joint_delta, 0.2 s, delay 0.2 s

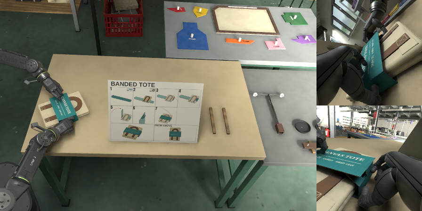R joints 42 54 -67 109 12 -27 91, 553 -129 19, 27 58 -77, 95 -2 31, 21, tips 13 16 90, 13 63 92, 5 37 62, -8 34 55, -18 33 50. L joints 63 35 -79 81 120 -33 -70, 573 24 24, 22 -38 -90, -12 90 -41, 30, tips 13 -10 91, 13 -69 92, 5 -37 62, -9 -33 55, -18 -33 50. Torso joints 657. Base. Camera 446 -974 1157, 38 49 -79, 83 -55 6

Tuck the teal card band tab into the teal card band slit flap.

R474503516476441602489499t500500500i500500500m500500501r500500500l500500500 L484505519497515493476499t500500500i500499500m500500500r500500500l500500500 B500500500
